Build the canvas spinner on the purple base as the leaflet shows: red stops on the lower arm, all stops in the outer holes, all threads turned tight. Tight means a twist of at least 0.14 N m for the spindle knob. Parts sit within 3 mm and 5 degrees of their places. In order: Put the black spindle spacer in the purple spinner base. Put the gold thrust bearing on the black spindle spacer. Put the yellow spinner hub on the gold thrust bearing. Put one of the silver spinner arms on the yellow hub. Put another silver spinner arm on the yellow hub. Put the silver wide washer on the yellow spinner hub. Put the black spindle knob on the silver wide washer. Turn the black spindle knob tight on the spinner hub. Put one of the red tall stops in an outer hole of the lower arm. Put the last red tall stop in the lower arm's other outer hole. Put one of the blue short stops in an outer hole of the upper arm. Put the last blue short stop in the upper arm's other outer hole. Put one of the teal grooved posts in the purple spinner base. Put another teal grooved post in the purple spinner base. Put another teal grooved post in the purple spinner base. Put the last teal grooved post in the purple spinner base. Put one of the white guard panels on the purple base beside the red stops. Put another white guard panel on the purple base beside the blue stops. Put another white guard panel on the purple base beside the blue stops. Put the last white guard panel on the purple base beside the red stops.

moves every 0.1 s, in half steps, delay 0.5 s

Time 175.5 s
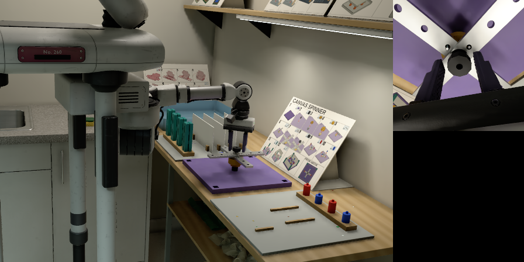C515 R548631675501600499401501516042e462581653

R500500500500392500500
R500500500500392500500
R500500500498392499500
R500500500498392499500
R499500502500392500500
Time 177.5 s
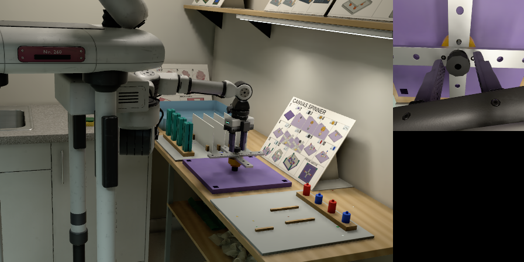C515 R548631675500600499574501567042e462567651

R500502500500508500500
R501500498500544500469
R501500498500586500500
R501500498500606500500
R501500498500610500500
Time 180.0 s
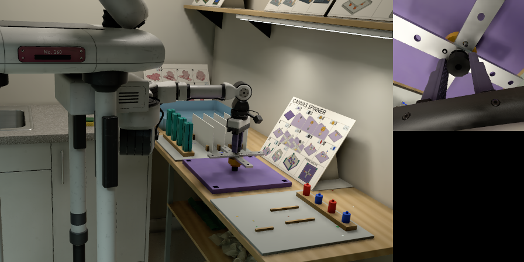C515 R548631675500600499445499416030e461577653

R501498498498610499500
R501498498500610500500
R501498498501608498500
R501498498499602497500
R501498498500564500500
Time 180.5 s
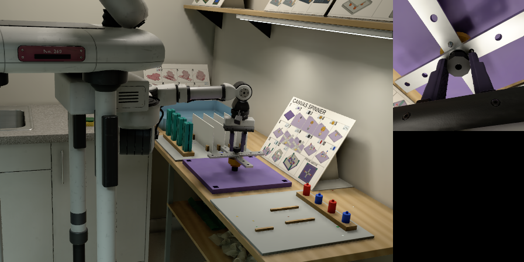C515 R548631675500600499400500502030e462580653

R501498498500524500500
hold
hold
R501498498498498499512
hold
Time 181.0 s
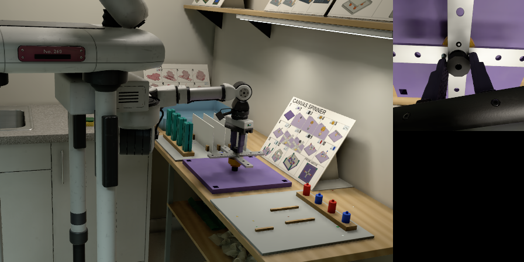C515 R548631675500600499447501585030e462582653

hold
hold
hold
hold
R499500502500492500500
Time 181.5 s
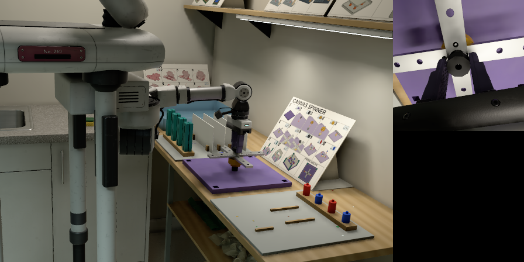C515 R548631675500600499456501590030e462582653

R500500500500456500500
R500500500500416500500
R500500500500396500500e500500500
R500500500500392500500
R500502500500392500500
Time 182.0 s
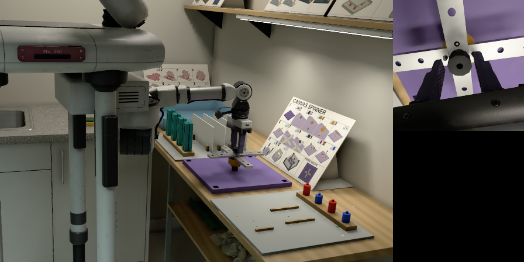C515 R548631675500600499456501590042e462582653

R499500502500392500500
R500500500500392500500
R500500500500390500500
R500500500498392499500
R500500500498392499500
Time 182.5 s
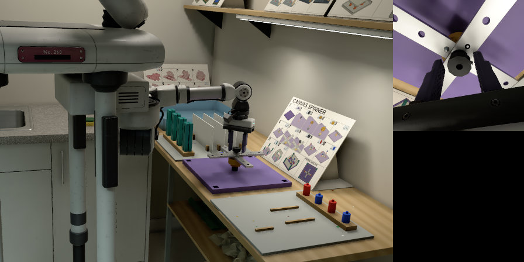C515 R548631675501600499404501529042e462581653

R500500500499392502500
R500500500499392502500
R500500500500392500500
R500500500500392500500
R500500500500392500500
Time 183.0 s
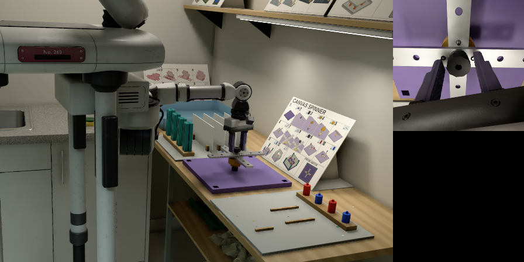C515 R548631675501600499425500434042e461579653

R500500500500392500500
R500500500500392500500
R500500500500392500500
R500500500500392500500e498496499
R500500500500392500500
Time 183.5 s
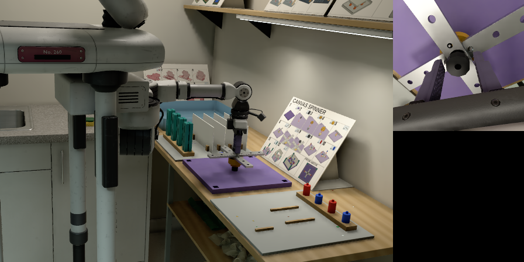C515 R548631675500600499506499400042e461576652

R500500500500392500500
R500500500500392500500
R500500500498392499500
R500500500497392501500
R500500500499392502500
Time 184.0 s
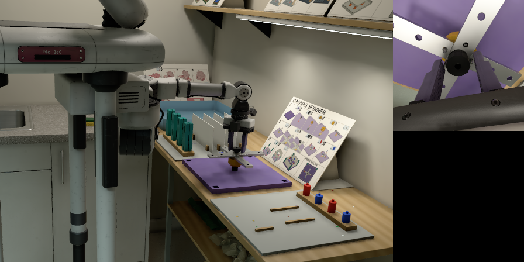C515 R548631675501600499592499461042e461573652

R500498500499392502500
R498500499500392500500
R500500500500398500460
R500500500500436500460
R500502500500476500460
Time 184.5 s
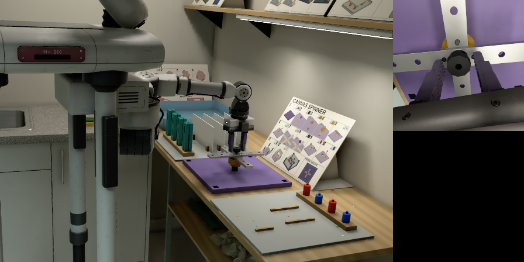C515 R548631675501600499588500548042e462569651

hold
R500500500500508500460
R501500498500546500500
R501500498500586500500
R501500498500606500500
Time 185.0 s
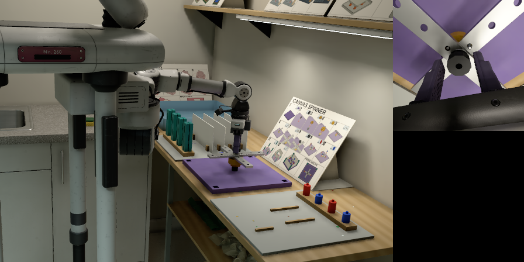C515 R548631675501600499518501598042e462565650

R501500498500610500500
R501500498500610500500
R501500498500610500500
R501500498501610498500
R501498498501610498500
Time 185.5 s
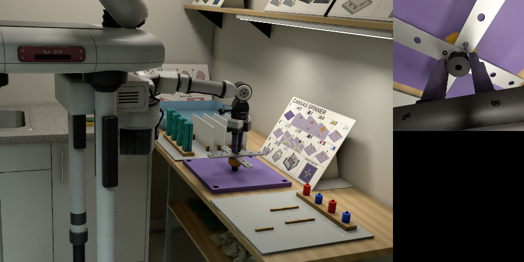C515 R548631675500600499556501583031e462566650

R501498498500610500500e500522504
R501498498501610498500
R499498497499608497500
R499498497498608499500
R499498497498610499500
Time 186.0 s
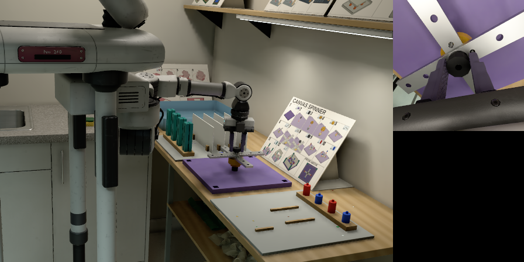C515 R548631675500600499600500497031e462570651

R499498497499610497500
R499498497498608499500
R499498497498608499500
R499498497498610499500
R499498497500610500500
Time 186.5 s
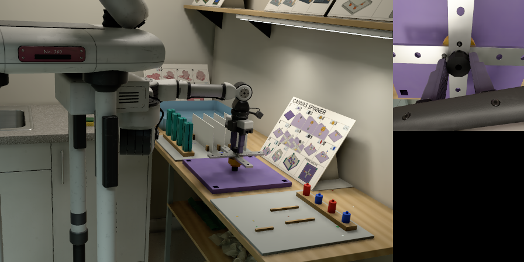C515 R548631675500600499550499414031e462575652

R501498498500608500500
R501498498498608499500
R501498498500608500500
R500498500500608500500
R501498498500608500500
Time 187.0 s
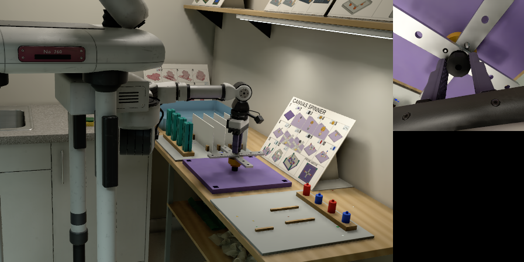C515 R548631675500600499453500412031e461577653

R501498498500608500500e504516502
R501498498500610500500
R501498498500610500500
R501498498500608500500
R501498498500600500500
